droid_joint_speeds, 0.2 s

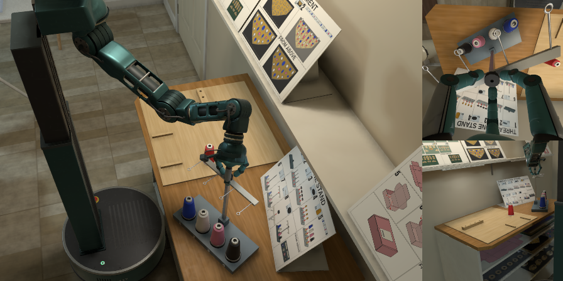R joints 46 57 64 -39 -103 -124, 428 -457 323, 0 0 -100, 45 89 0, 34, tips 0 -27 152, 21 12 152, -20 12 152. Torso joints 770. Base. Camera 90 -1262 1440, 21 64 -74, 96 -28 4

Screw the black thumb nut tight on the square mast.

[0.00, 0.00, 0.00, 0.00, 0.00, 0.00, 0.73, 0.000, 0.000, 0.000, 0.000, 0.000, 0.000, -0.005, 0.000, 0.000, 0.000, 0.000, 0.000, 0.00]
